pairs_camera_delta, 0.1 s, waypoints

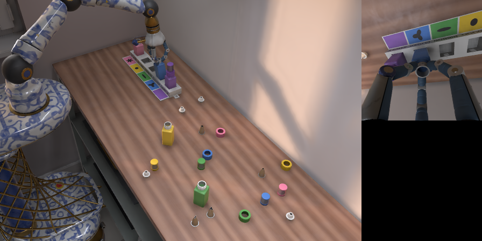R -104 -282 1732, 10 75 66, 20 -66 72, 21, tips 0 -17 146, 17 10 146, -16 9 145. Base. Camera 1110, 1 -73 -69

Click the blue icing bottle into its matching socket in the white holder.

position x=+10 y=+7 z=+3 rotation rx=+1.0 ry=-3.1 rz=+3.3 grip=-15 thumb thumb_x=+0 thumb_y=+25 thumb_z=-15 index index_x=-31 index_y=-20 index_z=-24 middle middle_x=+30 middle_y=-16 middle_z=-21 | base forward=+0 left=+0 turn_left=+0.0
